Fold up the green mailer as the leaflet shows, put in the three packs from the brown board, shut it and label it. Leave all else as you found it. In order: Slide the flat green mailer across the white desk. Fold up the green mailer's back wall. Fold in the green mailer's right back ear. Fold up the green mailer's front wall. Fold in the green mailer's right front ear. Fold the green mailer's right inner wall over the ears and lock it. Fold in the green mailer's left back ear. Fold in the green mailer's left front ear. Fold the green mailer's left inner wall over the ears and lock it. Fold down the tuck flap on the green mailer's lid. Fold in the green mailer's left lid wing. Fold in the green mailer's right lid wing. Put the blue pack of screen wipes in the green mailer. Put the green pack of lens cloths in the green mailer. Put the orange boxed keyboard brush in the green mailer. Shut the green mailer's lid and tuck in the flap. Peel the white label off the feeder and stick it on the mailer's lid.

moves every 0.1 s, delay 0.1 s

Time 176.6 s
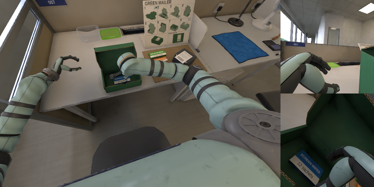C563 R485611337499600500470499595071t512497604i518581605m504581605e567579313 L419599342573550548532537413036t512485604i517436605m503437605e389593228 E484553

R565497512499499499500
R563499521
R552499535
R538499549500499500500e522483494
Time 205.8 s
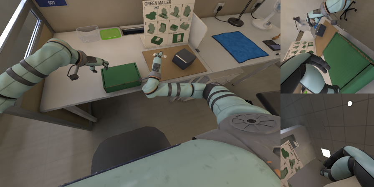C563 R528591354529527592500404528000t513536604i517545605m503546605e590589298 L451602335491597524411503455041t512488604i517434605m504434605e389567259 E484553

R451505480500480497500e481495514
R452506481500480497500e480494514
R453506481499480497500e478494514
R453506481499481497500e477493514
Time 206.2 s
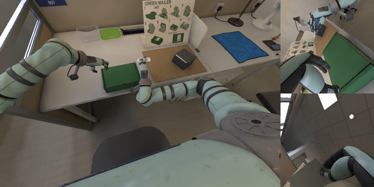C563 R506593345503526597487404526000t513536604i517545605m503546605e582587304 L451601335491597524411503455041t512488604i517434605m504434605e389567259 E484553

R454506482499482497500e475492513
R458505484499483498500e476491512
R467504487500486498500
R478502491500490498500
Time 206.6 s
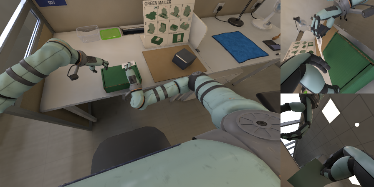C563 R487596338480527594477405522000t513536604i517545605m503546605e572585309 L451601335491597524411503455041t512488604i517434605m504434605e389567259 E484553

R489500495
R497499498499498500500
hold
hold
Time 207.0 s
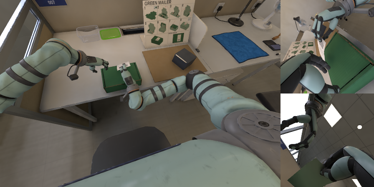C563 R483597336474528593475406521000t513536604i517545605m503546605e569584310 L451601335491597524411503455041t512488604i517434605m504434605e389567259 E484553

R500508499
R500517499 L502499501
R501518499 L511501507500501500500
R501516498 L520503513500503500500
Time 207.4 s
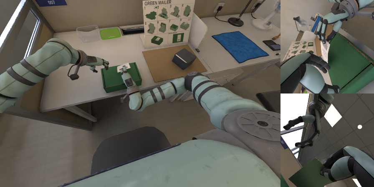C563 R483602336474527593475406521000t513536604i517545605m503546605e568586309 L452602336492597524411503455041t512488604i517434605m504434605e390567259 E484553

R502513496e497505497 L526504517501504500500
R503511494 L528504519501505500500
R502510494t500507497m500497498 L528504517500504500500
R502510494 L529505514501503501500
